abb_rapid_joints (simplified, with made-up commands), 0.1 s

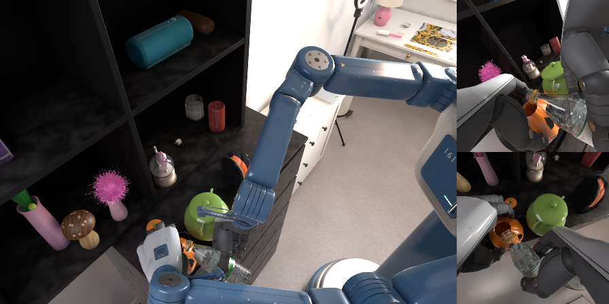R joints 101 8 -108 75 -88 74 -17, 850 111 100, 24 56 -79, 4 -82 -57, 51, tips 22 26 177, 29 98 178, 6 99 178, -18 97 172, -40 97 155. L joints 73 8 -34 33 82 -81 -61, 969 66 94, -4 -25 -97, -29 93 -23, 93, tips 21 -7 177, 30 -121 178, 6 -122 178, -17 -117 173, -39 -126 155. Torso joints 724. Camera 867 450 956, -8 -66 -75, -99 11 0
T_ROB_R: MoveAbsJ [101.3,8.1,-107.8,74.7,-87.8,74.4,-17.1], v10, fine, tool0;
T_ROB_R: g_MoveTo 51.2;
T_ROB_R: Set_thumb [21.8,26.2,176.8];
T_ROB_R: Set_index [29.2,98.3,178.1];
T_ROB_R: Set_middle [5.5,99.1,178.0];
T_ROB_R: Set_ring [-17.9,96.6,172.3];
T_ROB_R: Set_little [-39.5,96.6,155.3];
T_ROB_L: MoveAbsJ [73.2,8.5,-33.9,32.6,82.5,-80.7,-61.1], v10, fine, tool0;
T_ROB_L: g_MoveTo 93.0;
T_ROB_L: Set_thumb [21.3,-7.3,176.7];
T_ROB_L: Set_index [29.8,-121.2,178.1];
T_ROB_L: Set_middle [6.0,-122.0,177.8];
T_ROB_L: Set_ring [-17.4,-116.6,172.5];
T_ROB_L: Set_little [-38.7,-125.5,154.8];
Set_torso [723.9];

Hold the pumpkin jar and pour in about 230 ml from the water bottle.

T_ROB_R: MoveAbsJ [101.3,8.1,-107.7,74.7,-87.7,74.5,-17.2], v20, fine, tool0;
T_ROB_R: g_MoveTo 36.4;
T_ROB_R: Set_thumb [22.0,43.2,173.9];
T_ROB_R: Set_index [29.4,87.8,175.9];
T_ROB_R: Set_middle [5.7,93.0,176.0];
T_ROB_R: Set_ring [-17.6,95.0,172.1];
T_ROB_R: Set_little [-39.5,96.5,155.3];
T_ROB_L: MoveAbsJ [73.2,8.4,-33.9,32.5,82.5,-80.7,-61.2], v10, fine, tool0;
T_ROB_L: g_MoveTo 78.2;
T_ROB_L: Set_thumb [21.5,-16.2,176.9];
T_ROB_L: Set_index [29.3,-115.8,178.1];
T_ROB_L: Set_middle [6.4,-117.6,177.3];
T_ROB_L: Set_ring [-17.5,-116.7,172.5];
T_ROB_L: Set_little [-38.8,-126.2,154.8];
